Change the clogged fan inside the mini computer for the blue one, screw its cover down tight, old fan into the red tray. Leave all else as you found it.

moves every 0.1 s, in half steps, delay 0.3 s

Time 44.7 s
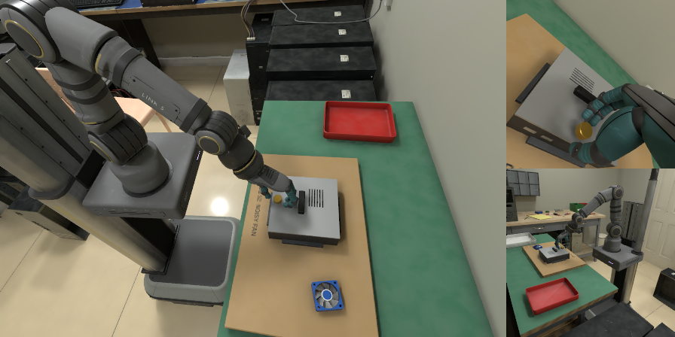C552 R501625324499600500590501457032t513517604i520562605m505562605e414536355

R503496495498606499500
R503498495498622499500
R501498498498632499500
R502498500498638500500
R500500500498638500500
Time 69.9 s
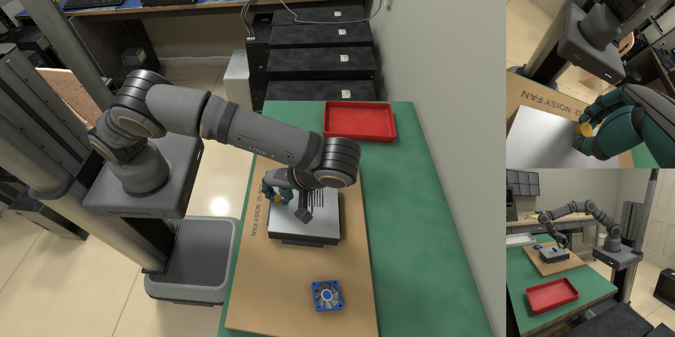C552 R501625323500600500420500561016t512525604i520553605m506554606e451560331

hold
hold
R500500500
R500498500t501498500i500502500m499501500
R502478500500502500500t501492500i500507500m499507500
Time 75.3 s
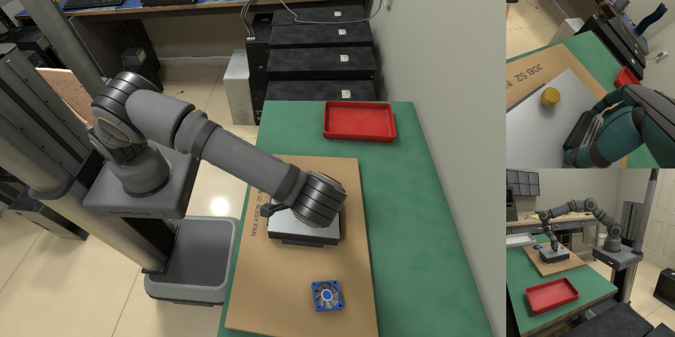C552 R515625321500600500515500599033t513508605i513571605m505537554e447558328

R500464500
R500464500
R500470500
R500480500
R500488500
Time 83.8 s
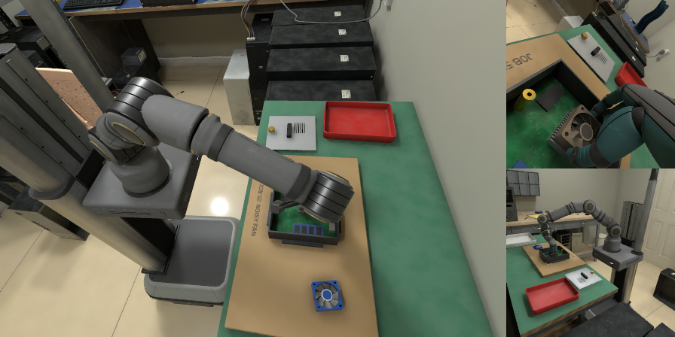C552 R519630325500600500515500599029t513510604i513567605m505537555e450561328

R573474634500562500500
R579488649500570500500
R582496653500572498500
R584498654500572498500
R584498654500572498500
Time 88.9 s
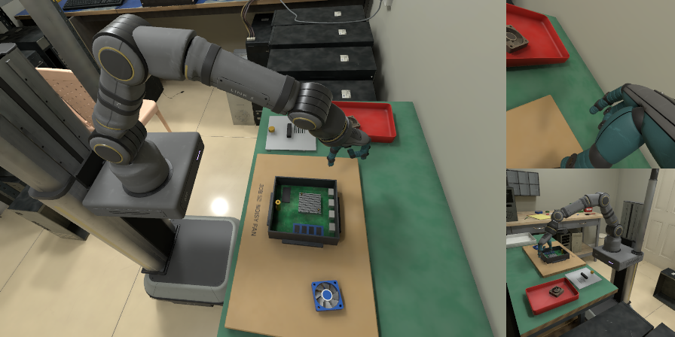C552 R542618339500600500599500516044t512501604i513578605m505536562e444547350

R450500335500508500500
R450500335
R450502337498508500500
R449508342498508500500
R458524368
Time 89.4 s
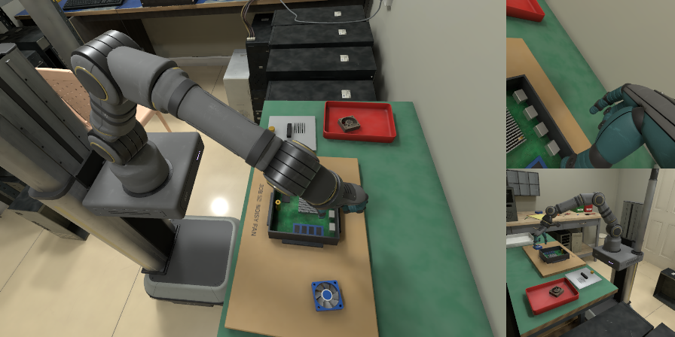C552 R531618306500600500599500510044t512501604i513578605m505536562e441548338

R472544412500504500500
R487550456
R496536484
hold
hold
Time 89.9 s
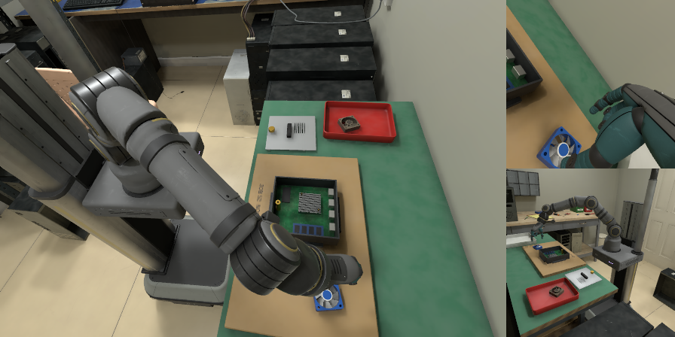C552 R522621277500600500600500506044t512501604i513578605m505536562e441555325

hold
hold
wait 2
R500514500
R500528502
R500542502
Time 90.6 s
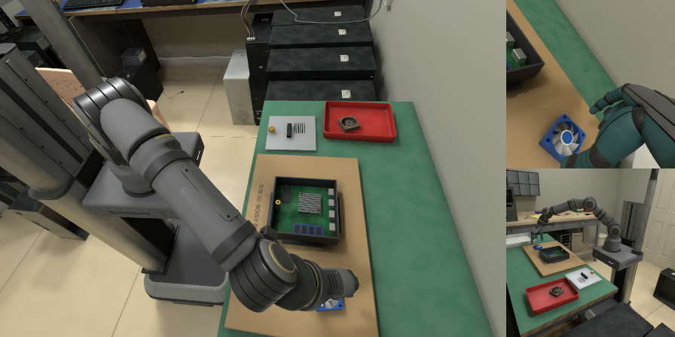C552 R521625275500600500600500506044t512501604i513578605m505536562e442557323

R500546502
R500542502
R500534500t500504500i499495500
R502522500t500509500i499490500
R502514500t500513500i500486500
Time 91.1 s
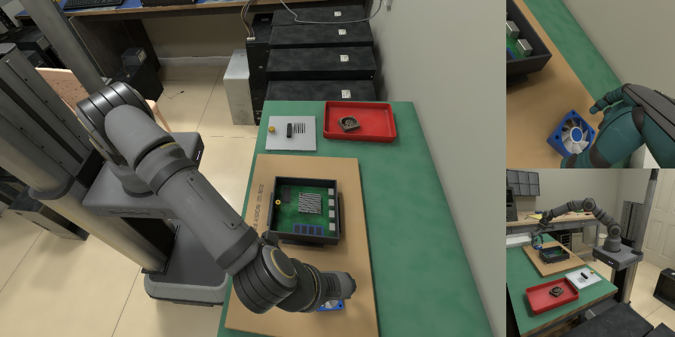C552 R521632275500600500600500506044t512501604i513578605m505536562e443558322

Rt500512500i500488500
Rt500509500i500495500
Rt501505500i501494500
Rt501512499i502486498m500500498
Rt502519497i503479496m500500497
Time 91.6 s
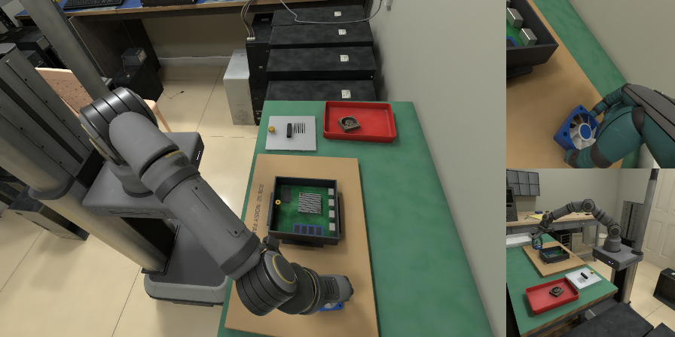C552 R521636275500600500600500506030t512509605i512568605m505536562e443560321

hold
Rt501521496i502478495m500500497
Rm500500497
hold
Rt502521497m500500497
R500492500
R500478500
R500456500m500500498
R500434500
R499418521500504500500
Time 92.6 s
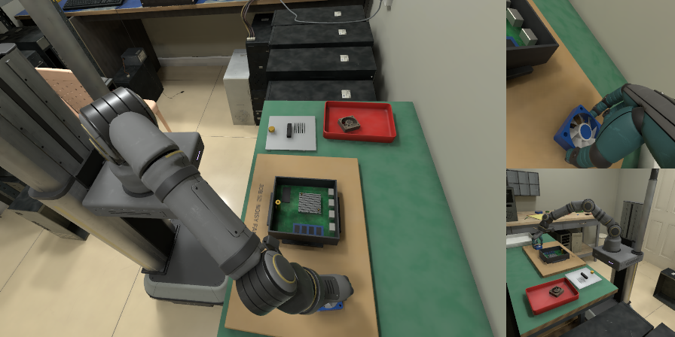C552 R521636275500600500600500506029t512510604i513566605m505536556e443560321

R498414556500508500500
R496426600500512500500m500501499
R496454637500516500500
R495478658500520502500
R493494669500520502500
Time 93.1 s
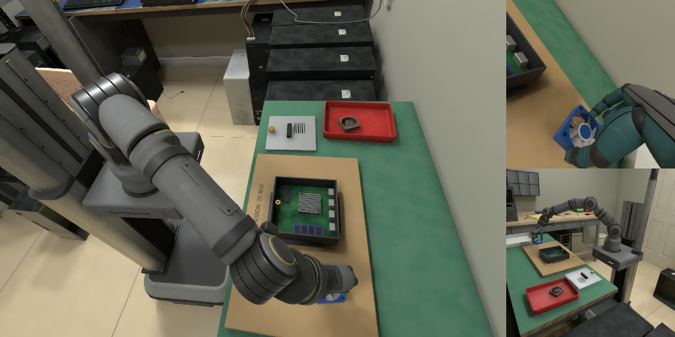C552 R521623278500600500600500504029t513510604i513566605m505536554e441554326

R495506666500520502500
R495522658500520500500
R495542627500516500500
R498558581
R499558537
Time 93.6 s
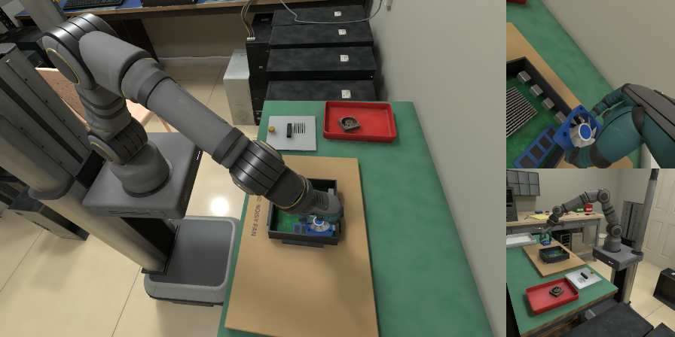C552 R520618308500600500600500491029t513510604i513566605m505537553e432541344

hold
hold
hold
R500502500
hold
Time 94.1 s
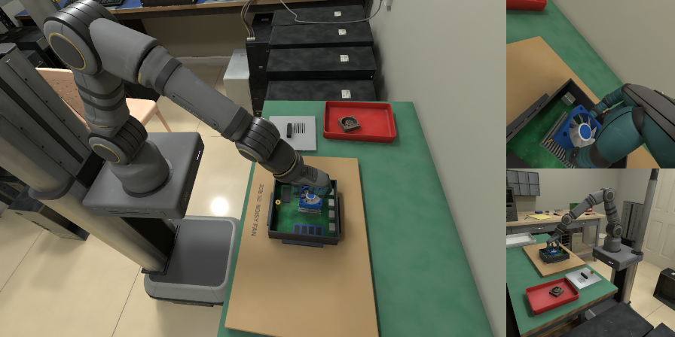C552 R520627325500600499599500484029t513510604i513566605m505537553e431540350

hold
R500504498502500500500
R501508498502498500500
R501512498
R502514500
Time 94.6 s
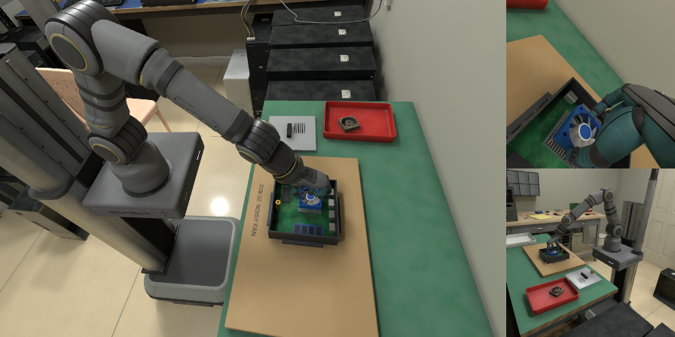C552 R520628325500600500599500484029t513510604i513566605m505537553e431540350

R502512500
R500512500
R500510500
R500510500
hold
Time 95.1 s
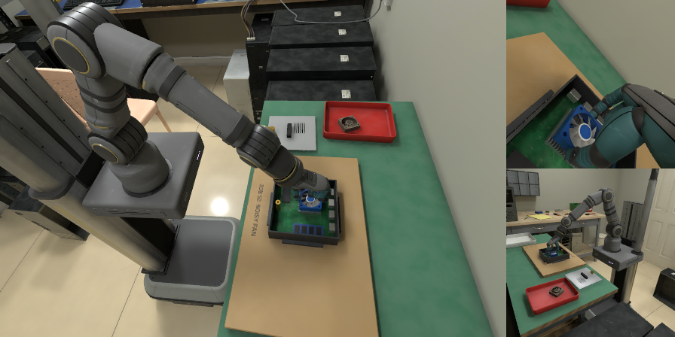C552 R520631325500600500599500485029t513510604i513566605m505537553e432541349

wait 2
Rt500511499i501489499
Rt500501500i500500501
Rt500499500i500501500
Rt500498500i500501500
Rt500498500i500501499
Rt500497500i500502500
Rt500493500i500509500m500499504
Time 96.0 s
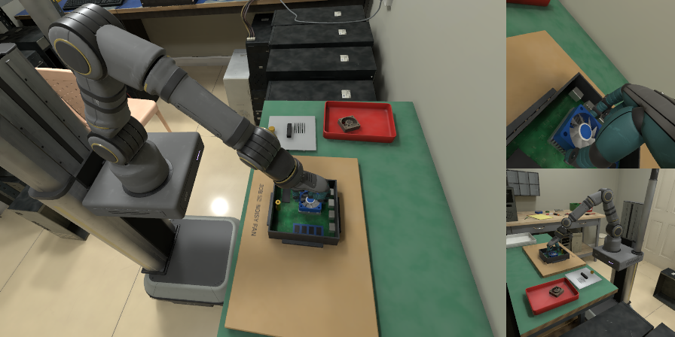C552 R520632325500600500599500485032t513508604i512568606m505537553e433541348

Ri500509500m500499506
Rm500499507
Rm500500505
Rm500500504
hold
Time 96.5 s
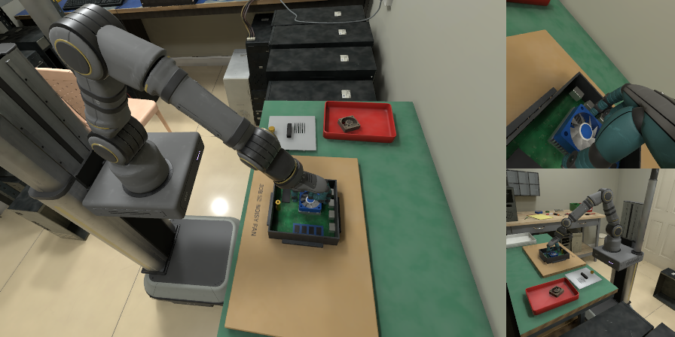C552 R520632325500600500599500485041t513502605i512576605m505536556e433541348

hold
hold
R500484498t500499500i500502500
R500458498
R500432515500490500500
R497418544500472500500t500499500
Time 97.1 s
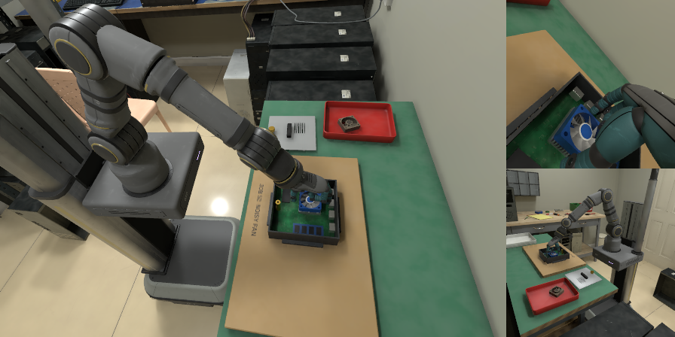C552 R520632325500600500599500485044t513500604i512578605m505536562e433541348

R492428582500446500500
R489454618500420500500
R485478644500404502500
R485494659502394501500
R486498663502392500500
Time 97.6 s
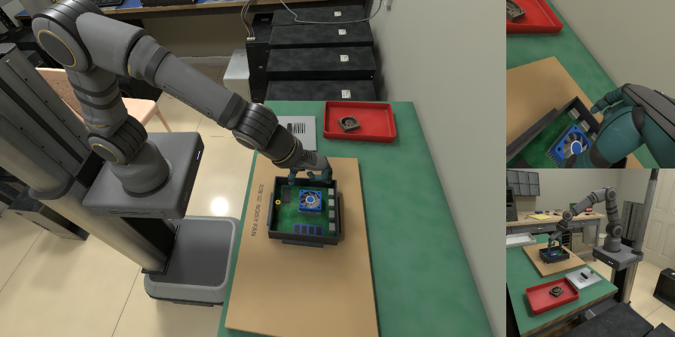C552 R519619333500600500600500503047t513498604i512580605m505536562e427539351

R486500663502390500500e535512508
R484500663502390500500
R484502663502390500500
R485518650502398501500
R487548627502414501500
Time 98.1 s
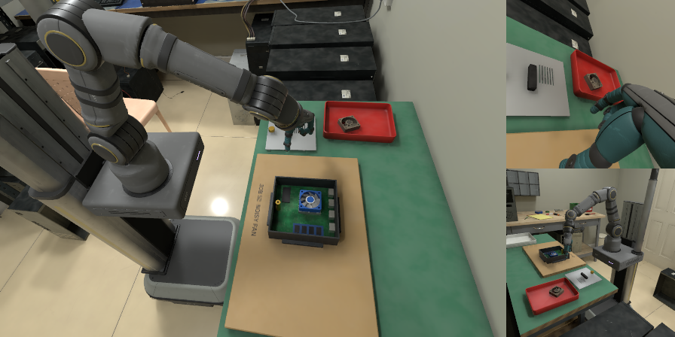C552 R517617365500600499573501569047t513498604i512580605m505536562e428539352

R490570591502438501500
R495580553
R498564523
R498540507500496500500
hold
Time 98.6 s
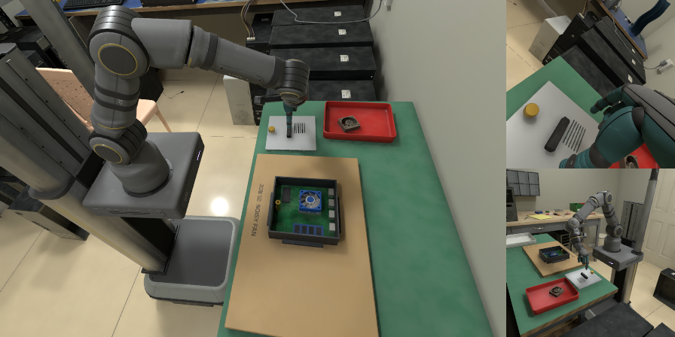C552 R514625392499600500519500598047t513498604i512580605m505536562e441545354

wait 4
R501498498
hold
hold
R501498498
hold
hold
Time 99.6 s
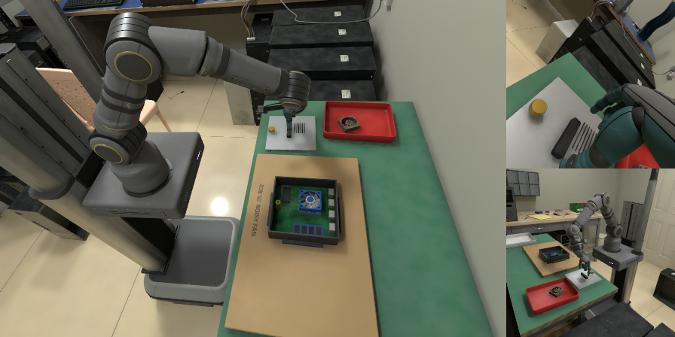C552 R514632393499600500515500599047t513498604i512580605m505536562e446548353

hold
R500516498500498500500
R500532498500496500500
R500540498500494500500
R501536498t500503500i500496500
R500526498t500509500i500490500
R500516500t500512500i500487500
Rt500512500i500488500
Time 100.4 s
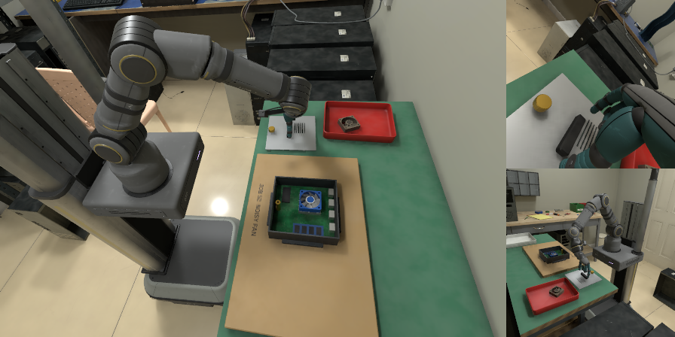C552 R514635393499600500514500599047t513498604i512580605m505536562e447550353

Rt500506500i500499500
Ri501492500
Rt501513499i502484499m500500498
Rt501519498i502477497m500500497
hold
Rt501521497i502477496m500500497
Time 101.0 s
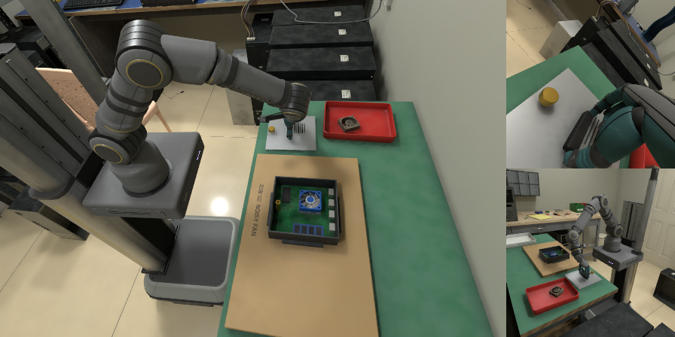C552 R514639393499600500513500599034t512507605i512572605m505536562e449551353

Rm500500497
hold
Rm500500497
R501498498
R501494498
R501478498m500500498
R500454498
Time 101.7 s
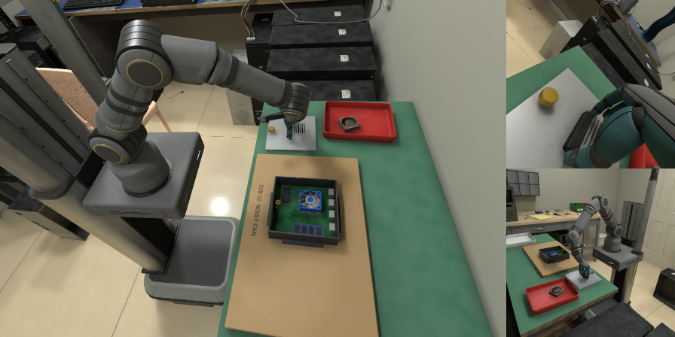C552 R514639393499600500513500599033t513507604i512570605m505536556e449551353

R500422498
R499390496
R501384473m500501499
R502402434500500502500
R502436394501500504500
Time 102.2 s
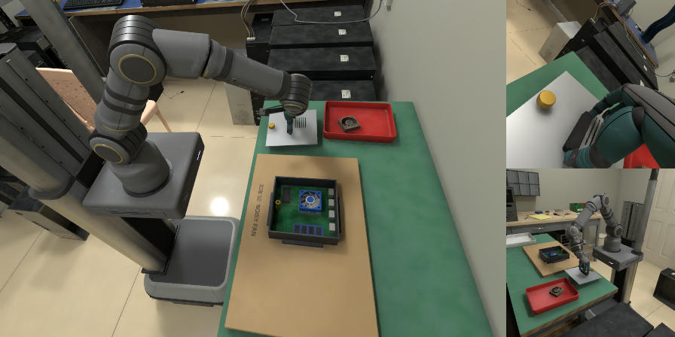C552 R514631393500600500513501599033t512507604i512570605m505536554e447549353

R503468367501502504500
R505488356501502506500
R504496353
R503498351500502506500
R503498351
